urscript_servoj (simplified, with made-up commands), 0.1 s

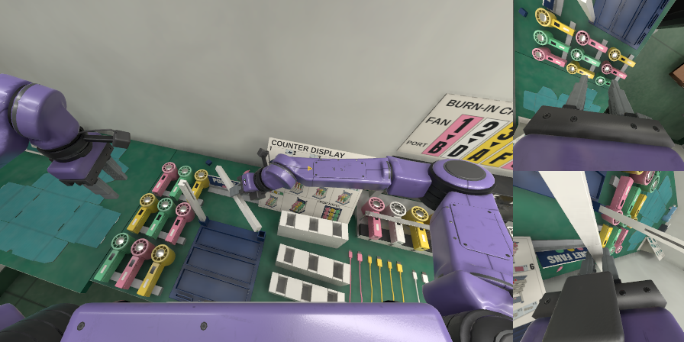R joints 82 35 80 113 64 43 54, 439 66 203, 14 65 -75, -32 74 59, 17. L joints 116 87 86 130 56 133 -94, 359 329 375, 0 -1 -100, -100 0 0, 40. Torso joints 835. Base. Head 0 54. Camera 123 0 761, 58 0 -81, 0 -100 0
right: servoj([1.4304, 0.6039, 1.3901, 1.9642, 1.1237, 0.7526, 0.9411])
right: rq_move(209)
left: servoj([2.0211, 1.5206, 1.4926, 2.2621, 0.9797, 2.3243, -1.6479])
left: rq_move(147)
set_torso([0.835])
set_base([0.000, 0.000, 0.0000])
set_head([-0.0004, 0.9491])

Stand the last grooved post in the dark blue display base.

right: servoj([1.4053, 0.6659, 1.4777, 2.0189, 1.1477, 0.7954, 1.2277])
right: rq_move(255)
